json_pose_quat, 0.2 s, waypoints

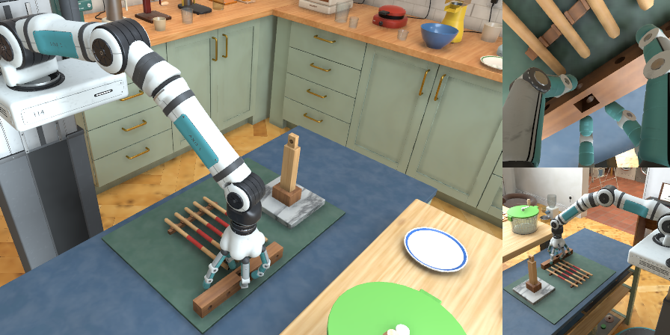R 725 130 47, 0 0 -100, 100 -3 0, 48, tips 0 -31 147, 86 -28 146, 19 26 147, -19 27 147, -87 -28 146. Base. Camera 1203 -398 857, -54 62 -57, 73 68 5
{"arm": {"position": [0.725, 0.130, 0.047], "rotation": [0.001, -0.717, -0.697, -0.001], "gripper": 0.048, "thumb": [0.000, -0.031, 0.147], "index": [0.086, -0.028, 0.146], "middle": [0.019, 0.026, 0.147], "ring": [-0.019, 0.027, 0.147], "little": [-0.087, -0.028, 0.146]}, "base": [0.000, 0.000, 0.000]}

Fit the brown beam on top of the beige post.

{"arm": {"position": [0.726, 0.130, 0.045], "index": [0.087, -0.028, 0.146], "ring": [-0.020, 0.027, 0.147], "little": [-0.087, -0.029, 0.146]}}
